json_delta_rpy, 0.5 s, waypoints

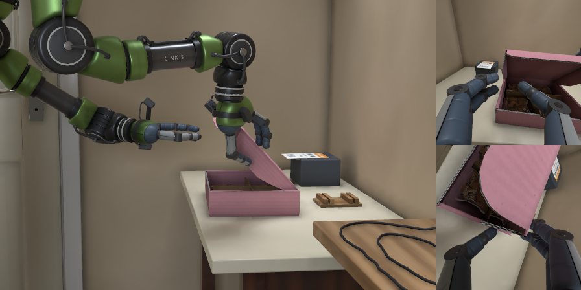R 496 -141 146, 56 32 -77, 72 27 64, 39, tips 0 -28 145, 12 30 147, -12 27 146. L 438 100 152, 97 -23 -7, -23 -97 -2, 32, tips 0 25 146, 12 -25 146, -12 -24 147. Base. Camera -86 -1463 366, 35 93 -14, 94 -35 1

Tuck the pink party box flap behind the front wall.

{"right": {"position": {"x": -17.6, "y": 4.5, "z": -32.0}, "rotation": {"roll": 0.0, "pitch": 0.1, "yaw": -0.9}, "thumb": {"thumb_x": 0.0, "thumb_y": -1.1, "thumb_z": 0.0}, "index": {"index_x": 0.0, "index_y": -2.6, "index_z": -0.7}}, "left": {"position": {"x": -7.6, "y": -34.5, "z": 5.0}, "rotation": {"roll": 39.3, "pitch": 9.4, "yaw": -10.8}, "grip": 0.22, "thumb": {"thumb_x": 0.0, "thumb_y": -3.3, "thumb_z": -0.5}, "index": {"index_x": 0.0, "index_y": 2.4, "index_z": -0.5}, "middle": {"middle_x": 0.0, "middle_y": 2.4, "middle_z": -0.5}}}
